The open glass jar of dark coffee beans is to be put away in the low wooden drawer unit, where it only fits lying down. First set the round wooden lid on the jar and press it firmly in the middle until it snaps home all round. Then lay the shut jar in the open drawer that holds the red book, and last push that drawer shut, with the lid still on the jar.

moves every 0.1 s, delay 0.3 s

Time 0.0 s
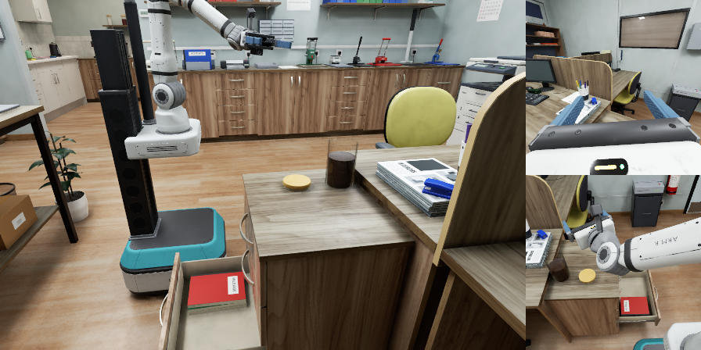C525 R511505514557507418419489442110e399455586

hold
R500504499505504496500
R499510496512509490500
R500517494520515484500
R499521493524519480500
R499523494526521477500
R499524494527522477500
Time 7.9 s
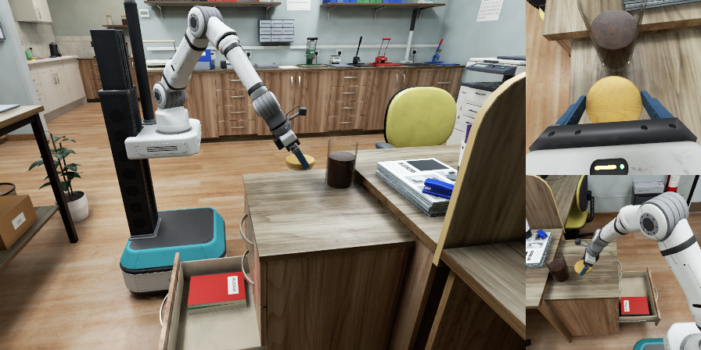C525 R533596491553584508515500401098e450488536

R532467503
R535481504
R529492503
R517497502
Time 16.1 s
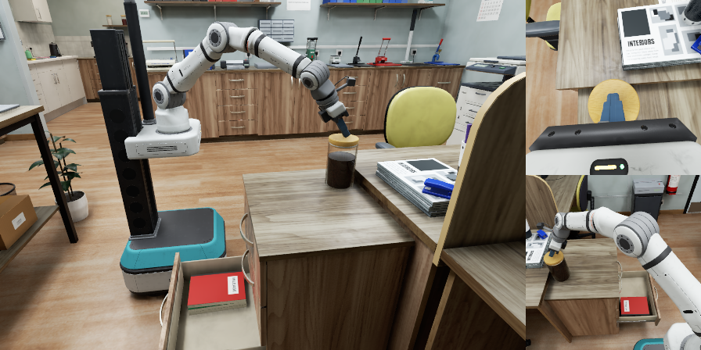C525 R570577494554584508515499401000e465500540

hold
R500524500501500503500
hold
hold
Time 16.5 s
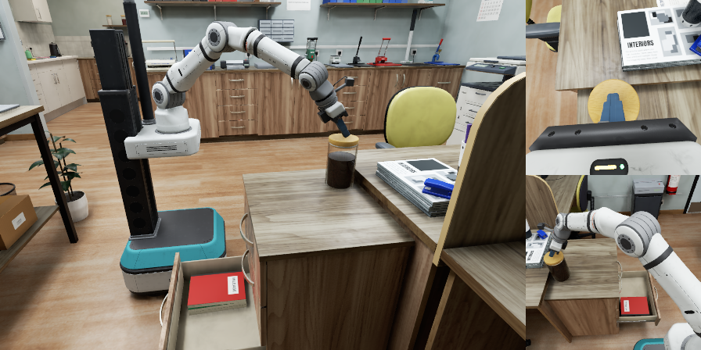C525 R570577494556583507515499401000e465500539

R500507500
R498493500501500502540
R488487498502500495540
R476484497502500487540
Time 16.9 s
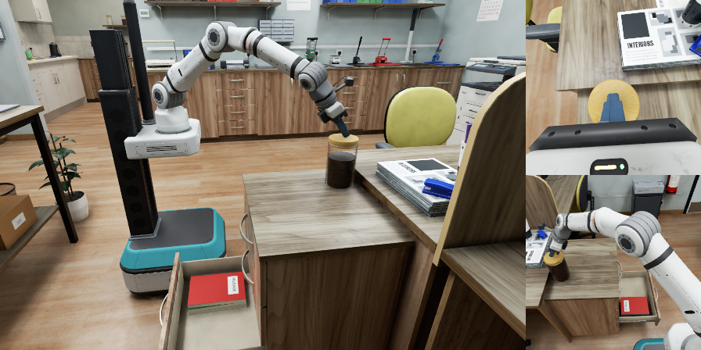C525 R570577494556582507515499401000e465500539

R466494495503500482540
R466504495503500480540
R468511495503500480540
R472513496503500479540
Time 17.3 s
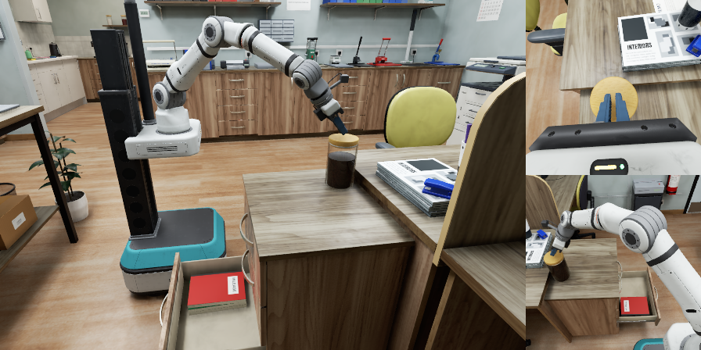C525 R566573493561578510515500401012e459494540

R479518496503500479540
R485523496503500479540
R491529497503500479540
R495533498503500479540
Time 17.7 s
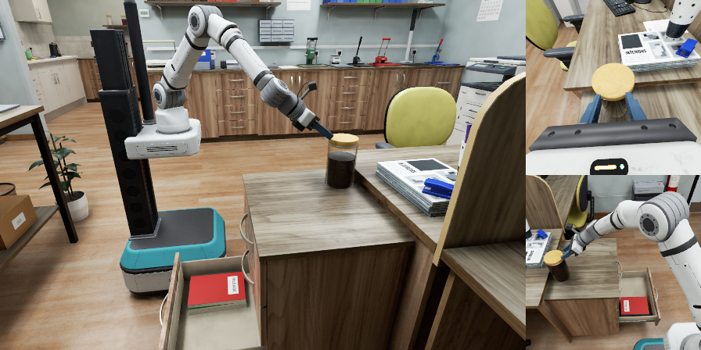C525 R553576491580558512515500401048e450488536

R498536499503501480535
R500535499503501481500
R501529499502500484500
R501522500501500488500
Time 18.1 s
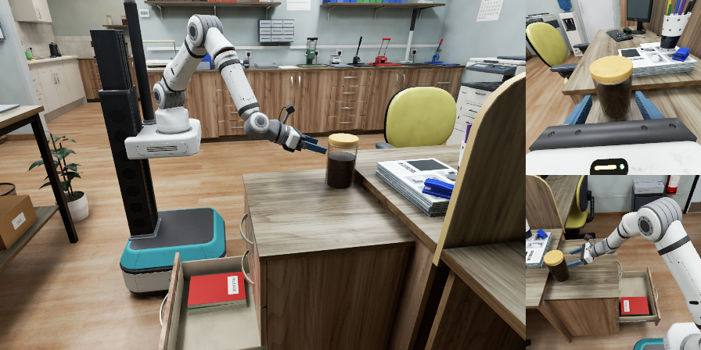C525 R548587490593533515515500401084e452497527

R500512500501500493500
hold
hold
hold
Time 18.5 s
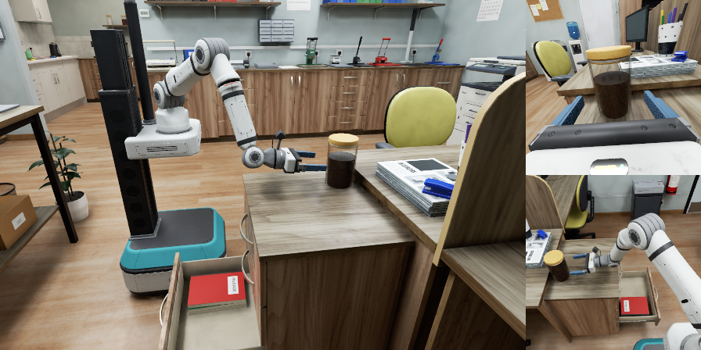C525 R548600490598511515515500401110e457514519

R500500500
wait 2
R512502503
R524504505
R531506507
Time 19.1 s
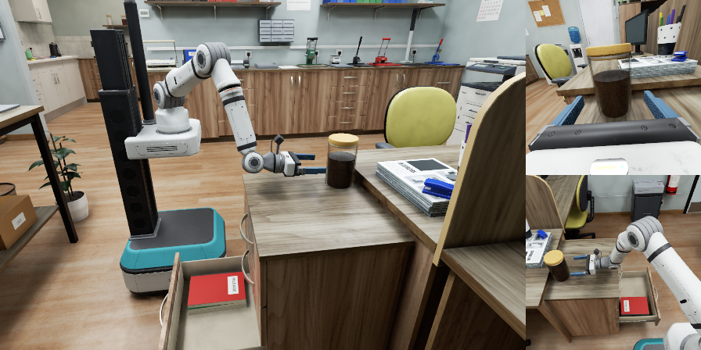C525 R548601490599509515515500401110e457516518

R530506506
R529504506
R528504505
R524503504
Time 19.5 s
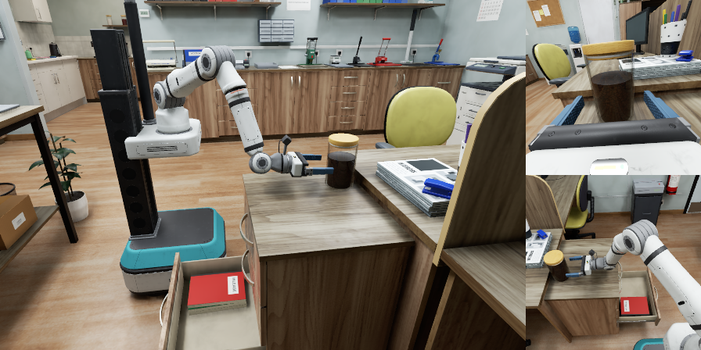C525 R556602492598509515515500401110e461519520

R520502503
R517502503
R515501502
R509501501
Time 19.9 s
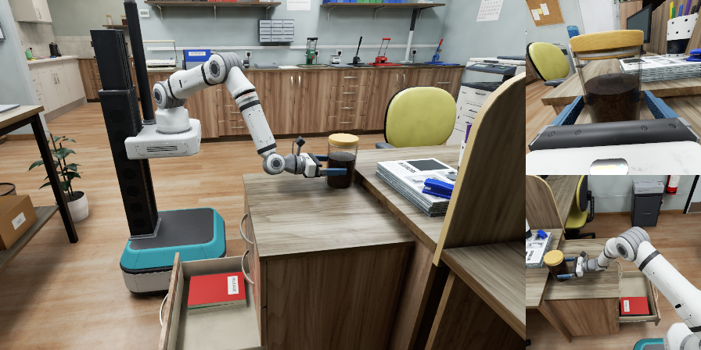C525 R567604494599508515515500401110e467524523

R504500501
hold
R500499500500500500460
R499500500500500500460
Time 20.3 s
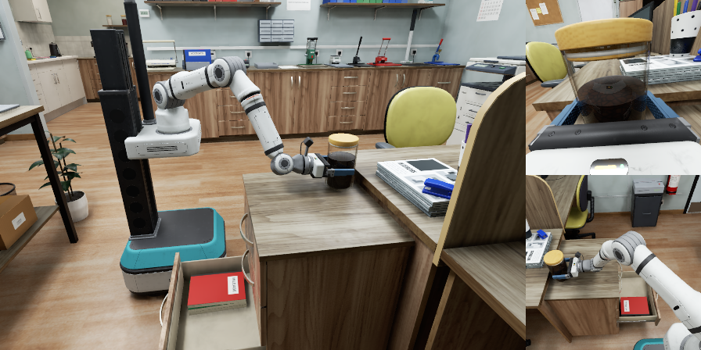C525 R573605495599509515515500401110e470527525

R499500500500500500460
hold
R500499500500500500460
R500499500500500500490
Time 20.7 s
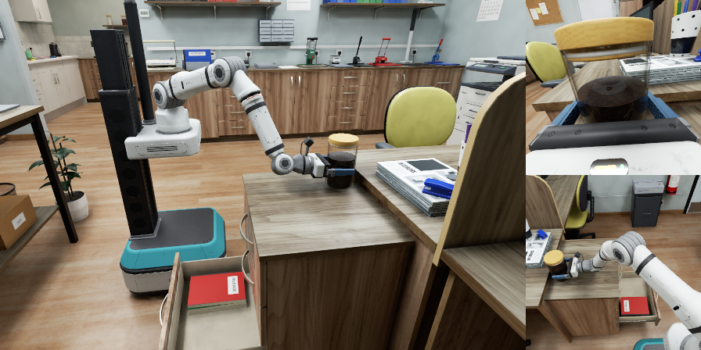C525 R573605495599509515515500401105e470527525

R500499500500500500490
R500499500500500500490
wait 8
R500487500
R500477500
R500469500
R499471501
R500482500
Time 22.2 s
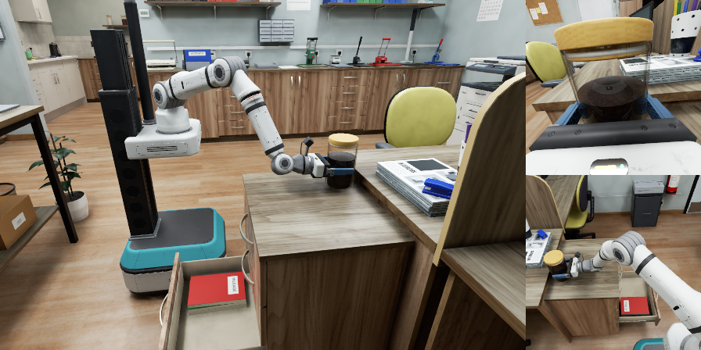C525 R573604495598509515515500401100e469526525

R500490500
hold
hold
hold
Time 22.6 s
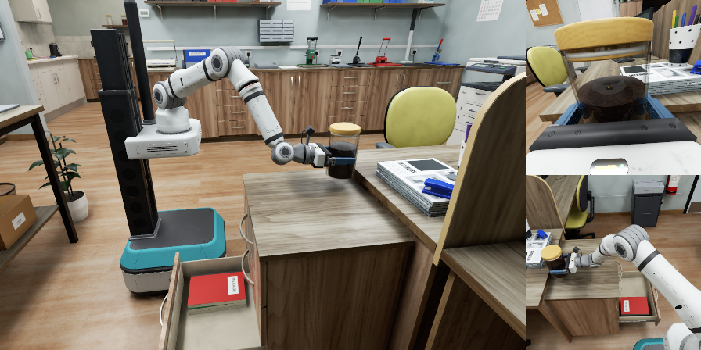C525 R573594495599509515515500401100e467519527

hold
R486497494499500502500
R472497487499500504500
R458496479499500506500
R453498476499500508500
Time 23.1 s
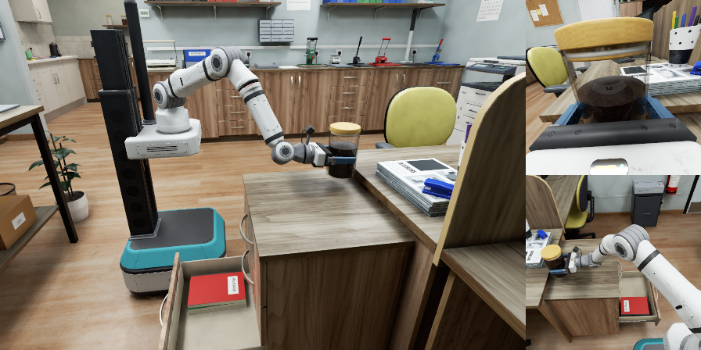C525 R573595495599509515515500401100e467519526

R449498474499500509500
R447498474499500509500
R447498473499500509500
R448498474498500509500
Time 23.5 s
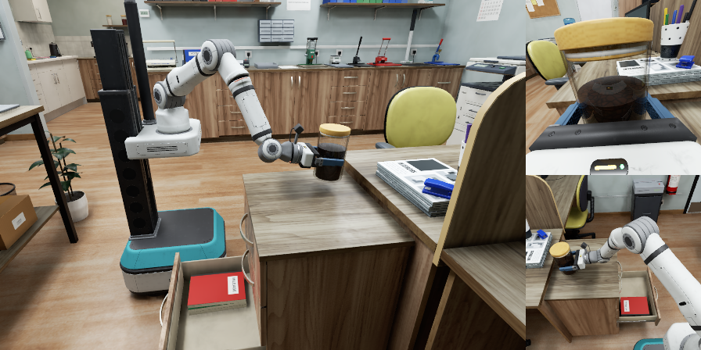C525 R559595488597518514515500401100e460512522

R447498473498500509500
R447498474498500509500
R447498473499500509500
R447498474499500509500
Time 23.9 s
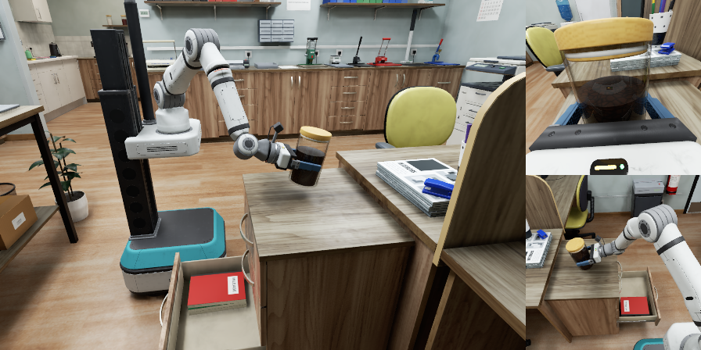C525 R538595477594530514515500401100e447505517

R446499474499500509500
R446499474498500509500
R447498473498499509500
R447498473499500509500
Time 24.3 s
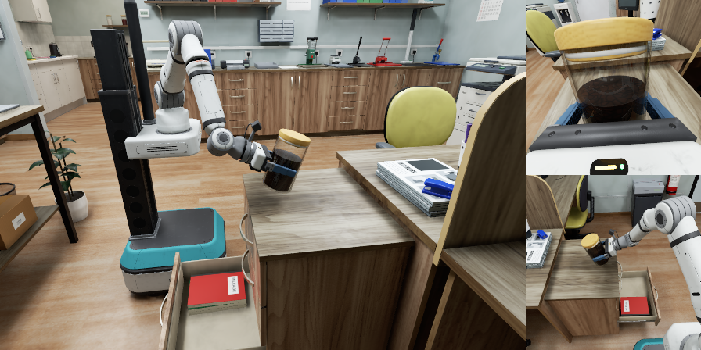C525 R518595467590542513515500401100e435500514

R446498473499500509500
R446498474498500509500
R446499474498500510500
R446502473498500511500
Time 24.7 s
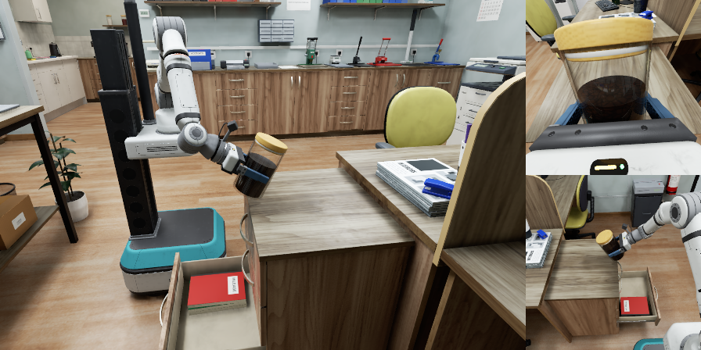C525 R497595456584553513515500401100e424497511

R447508473498500512500
R449516473498500513500
R454528475498500515500
R460538477497501517500
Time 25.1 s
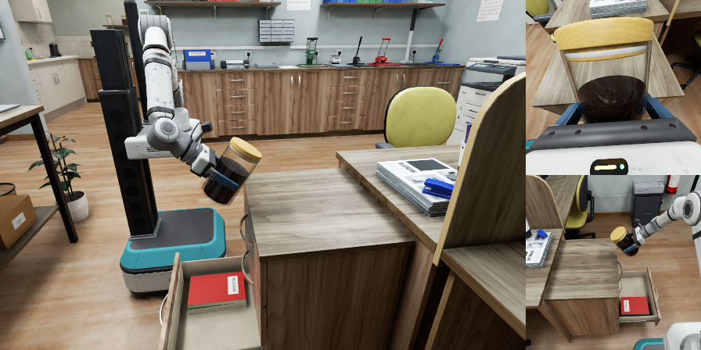C525 R475596445576564512515500401100e415497508

R470547482497501518500
R479552486497500519500
R487555490497500518500
R493556492497500517500
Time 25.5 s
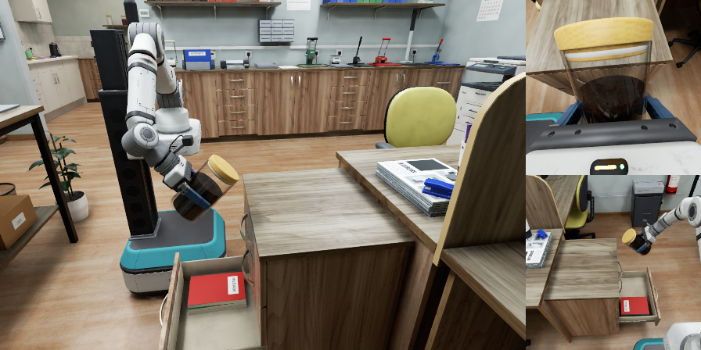C525 R457606435561578510515500401100e409503503

R495556494497500516500
R496556494497500517500
R496556494497500517500
R497556494497500517500
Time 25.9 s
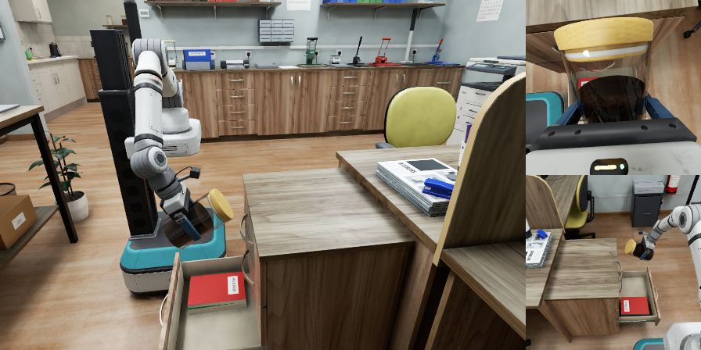C525 R451629431541591507515501401100e414515497

R497556494497500516500
R497555495496500516500
R498554495496500515500
R499551495497500514500
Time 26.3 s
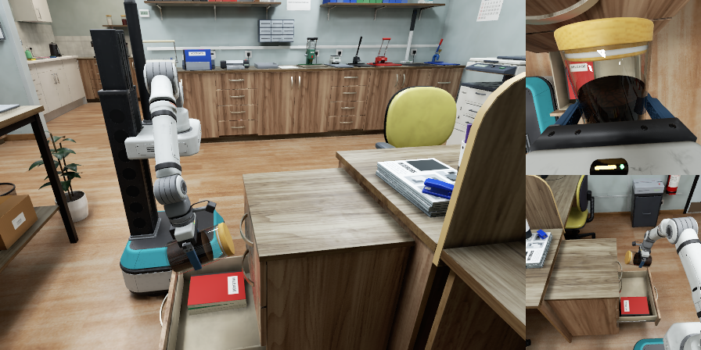C525 R450653428519598504515501401100e421531493

R502543496498500511500
R504532498498500508500
R504516499
hold
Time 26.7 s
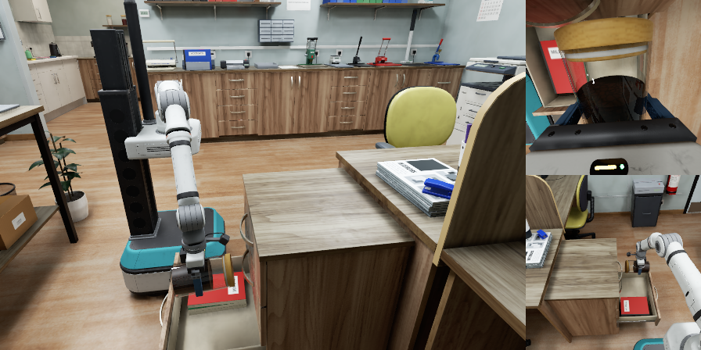C525 R449675426499600501515501401100e428553492

hold
R500496500
hold
R500498500
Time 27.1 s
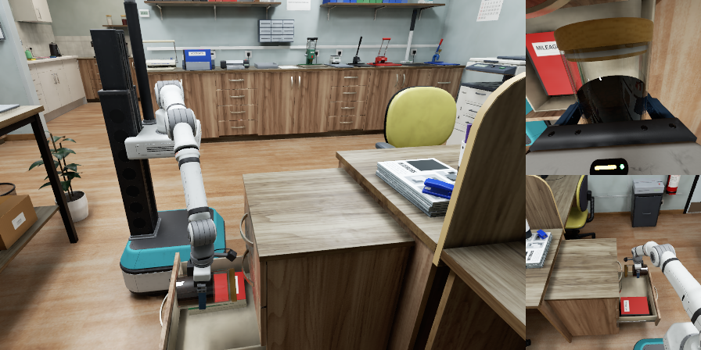C525 R450685426493600499514500401100e430565493

R500502500500500501500e501503501
R500508500e501509501
R500515500e501515500
R500519500e501519500
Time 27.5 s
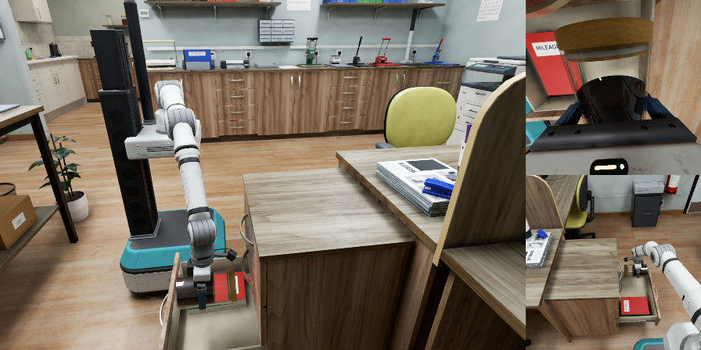C525 R450685426493600499514500401100e430565493

R500525500e501525500
R500527500e500528501
R500524500e500525500
R500520500e501520500
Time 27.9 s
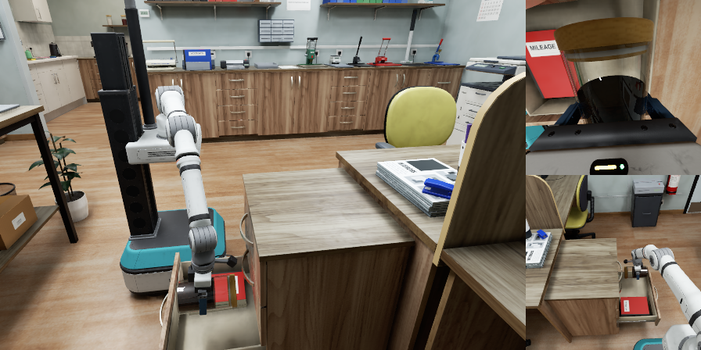C525 R450692426492600499514500401100e430572493

R500519500e501520500
R500520500e501520500
R500520500e501520500
R500520500e501520500
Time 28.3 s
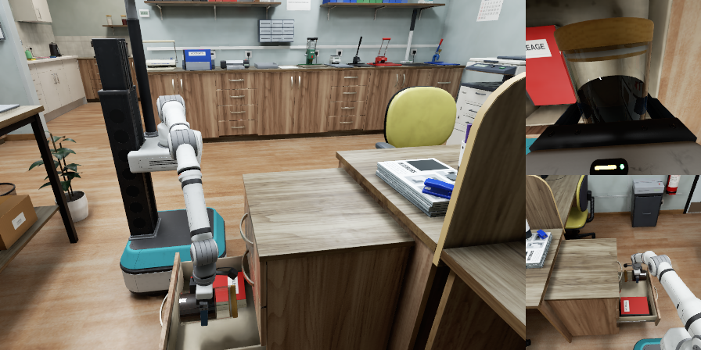C525 R450703426493600499514500401100e430584493

R500520500e501520500
R500521500e501521500
R500520500e501520500
R500519500e501520500
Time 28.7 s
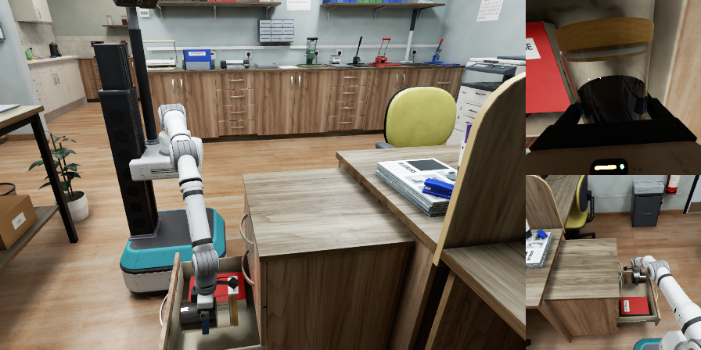C525 R450713426492600499514500401100e430593493

R500517499e501517500
R500512499e501513499
R500506500
hold
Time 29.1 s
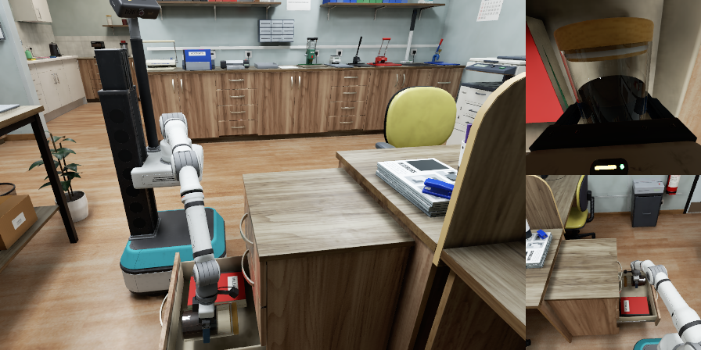C525 R450723426492600499514500401100e430603493

hold
R500497500
hold
hold
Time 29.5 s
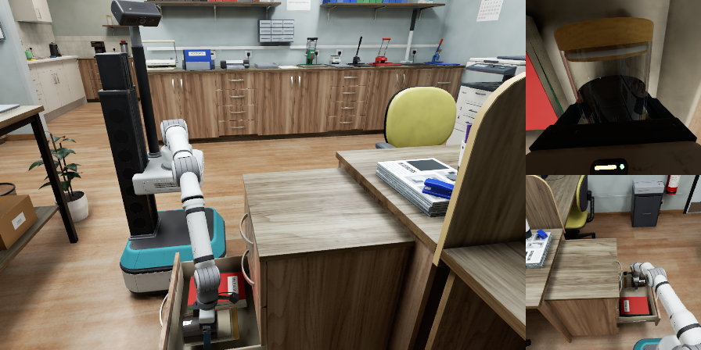C525 R450727426492600499514500401100e431607493

R500500500
R500503499
R499505500
R499504499
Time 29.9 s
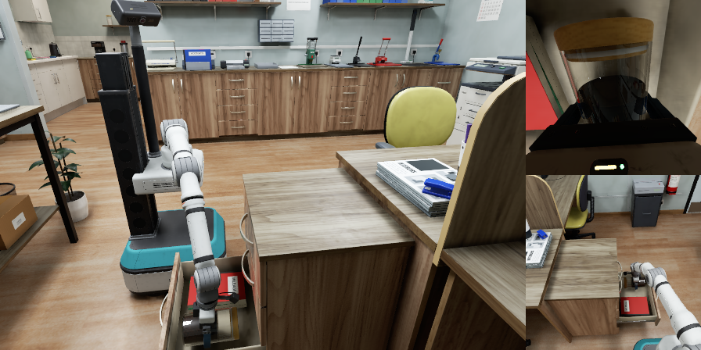C525 R450728426492600499514500401100e431608493

R500502500
hold
hold
hold
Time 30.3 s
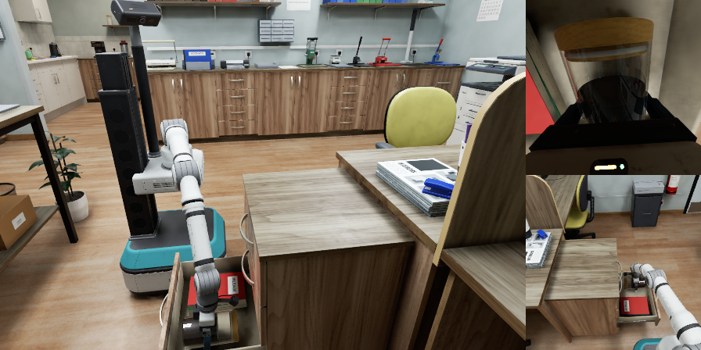C525 R450731426492600499515500401100e430611493

R500498500
R500500500
R500502500
R500501500
R500499499
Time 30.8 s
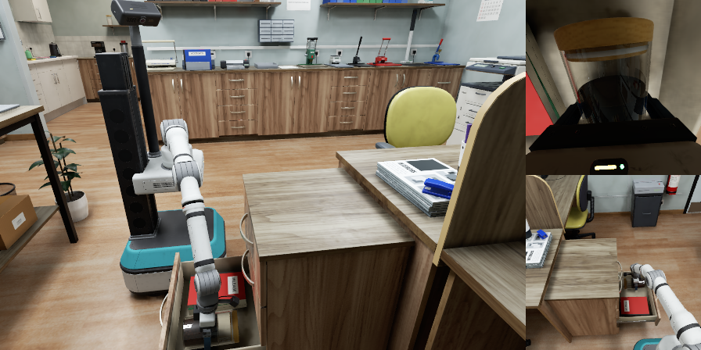C525 R450731426492600499514500401100e430612493

hold
hold
hold
R500497500
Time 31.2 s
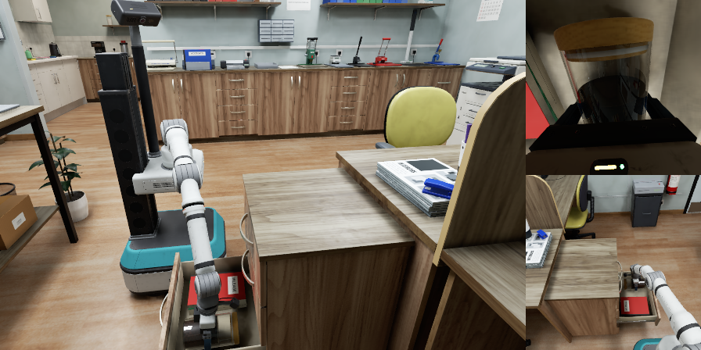C525 R450733426492600499515500401100e430614494

R500498500
hold
hold
hold
R500497500
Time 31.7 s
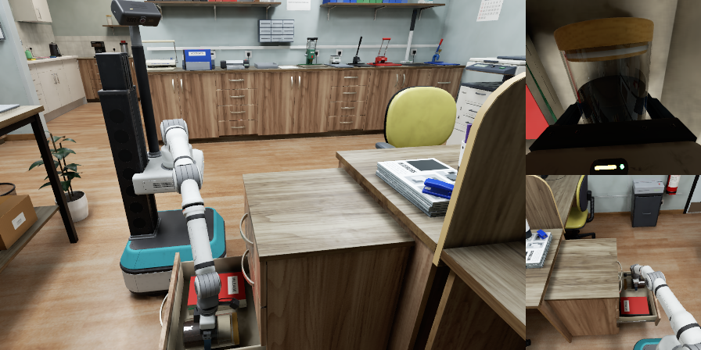C525 R450734426492600499514500401100e430615494

R500498500
hold
hold
R500497500
hold
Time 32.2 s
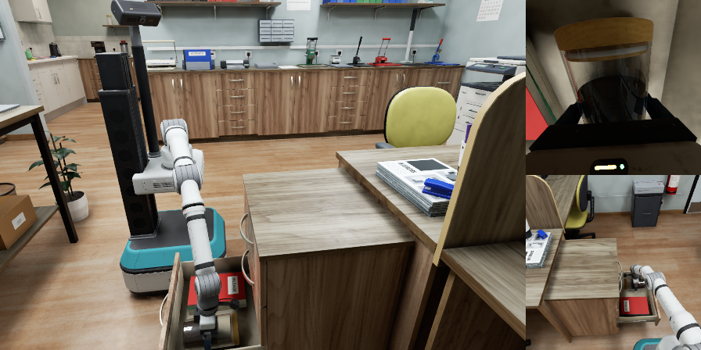C525 R450734426492600499514500401100e430616494

hold
R500499500
hold
hold
R500502500500499500510
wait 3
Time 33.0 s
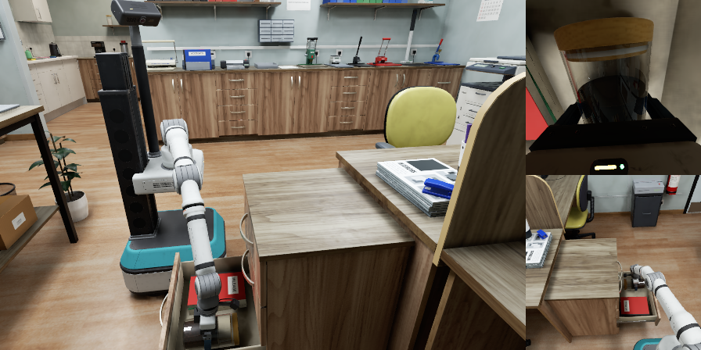C525 R450734426492600499514500401100e430616494

R499498501
R498485501
R496469502
R494455502
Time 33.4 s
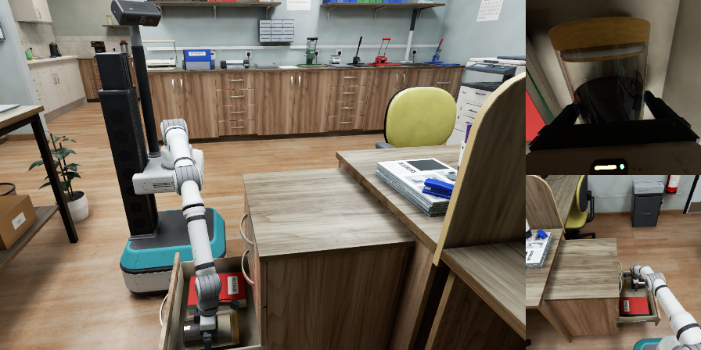C525 R450734426492600499515500401110e430617494

R493449503
R493445503
R491445503500501499460
R485449506501501496460
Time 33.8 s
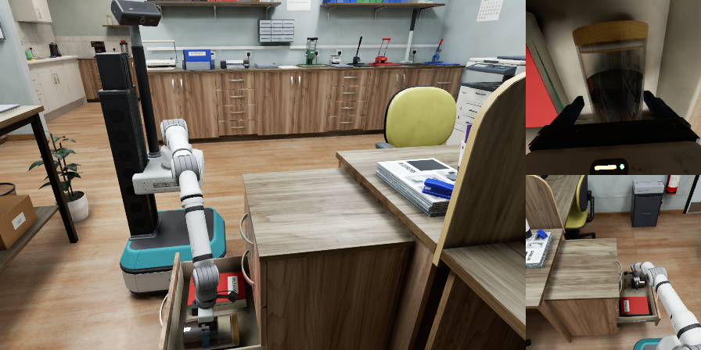C525 R449724426492600499515500401110e430603492

R477456509502500492460
R469470512503500487460
R463485513503500483460
R460495514503500480460
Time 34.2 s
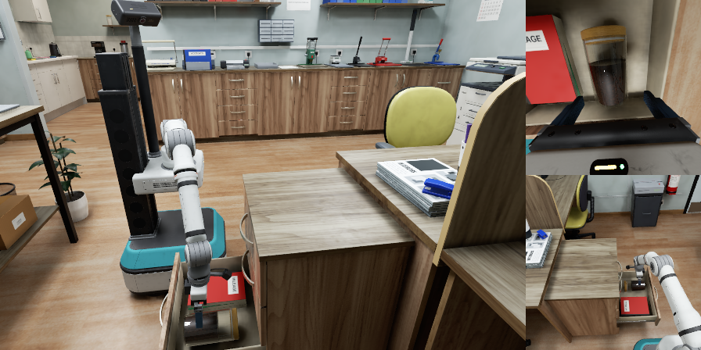C525 R445703428495600498515499401106e427580493

R460498514503500480460
R460498514503500480460
R460498514504500480460
R460498514503500480460
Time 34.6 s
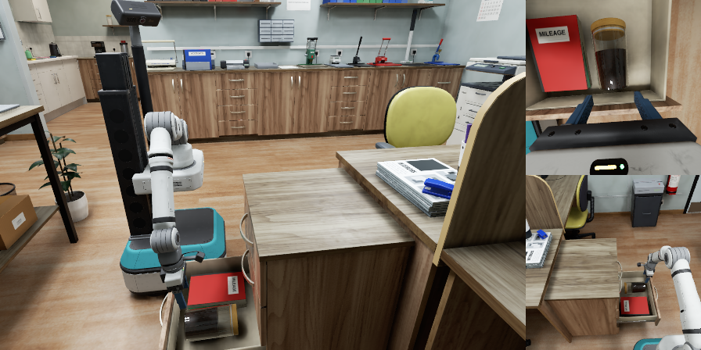C525 R431695433516599502515500401070e412567493

R462499513503500480460
R468504513503499480466
R474511510503499481500
R485521509503500481500
